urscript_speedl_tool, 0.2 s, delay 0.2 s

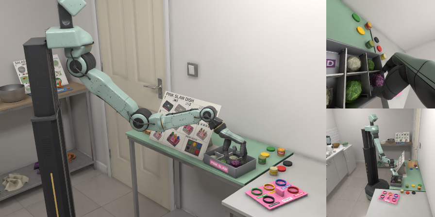R 314 828 1571, -1 94 -34, 99 -2 -10, 26, tips 19 25 148, 19 87 150, 8 53 80, -13 50 71. Base. Camera 891, -1 33 94, 100 4 0

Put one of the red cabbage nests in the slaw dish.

speedl(in_tool([0.000, 0.000, 0.000, 0.00, 0.00, 0.00]), a=5)
rq_move(229)
set_thumb([0.000, 0.000, 0.000])
set_index([0.000, 0.000, 0.000])
set_middle([0.000, 0.000, 0.000])
set_ring([0.000, 0.000, 0.000])
set_base([0.000, 0.000, 0.00])
